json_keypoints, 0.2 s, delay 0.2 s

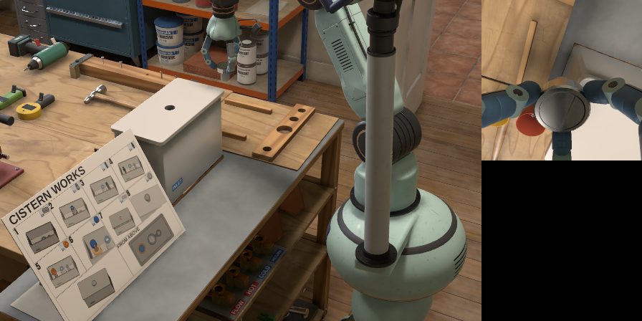R 516 -183 290, 0 -1 -100, 18 98 -1, 42, tips 0 -28 146, 25 14 146, -26 15 146. Base. Camera -378 1398 1162, 39 -74 -55, -88 -47 -1
{"arm": {"points": [516.0, -181.4, 409.7, 510.0, -213.6, 290.2, 521.3, -152.2, 289.3], "thumb": [0.0, -28.4, 146.2], "index": [25.1, 14.4, 146.2], "middle": [-26.2, 15.3, 146.0]}, "base": [0.0, 0.0, 0.000]}

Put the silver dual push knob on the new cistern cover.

{"arm": {"points": [549.8, -91.1, 428.1, 545.7, -115.6, 308.3, 554.7, -68.7, 307.9], "thumb": [0.0, -19.2, 143.0], "index": [14.9, 8.0, 141.7], "middle": [-15.8, 8.8, 141.8]}, "base": [-0.1, -0.1, 0.000]}
